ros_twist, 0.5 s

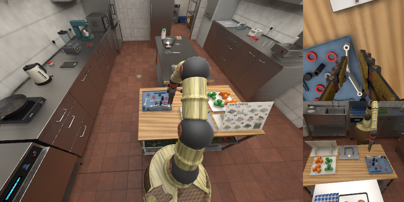R 549 -282 993, 0 -1 -100, -80 59 0, 27. Base. Camera 47 156 1792, 57 -26 -78, -42 -91 0

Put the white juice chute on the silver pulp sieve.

twist: {linear: {x: 0.098, y: 0.058, z: -0.094}, angular: {x: 0.00, y: 0.00, z: -0.05}}
gripper: {position: 0.027}
cmd_vel: {linear: {x: 0.000, y: 0.000}, angular: {z: 0.000}}
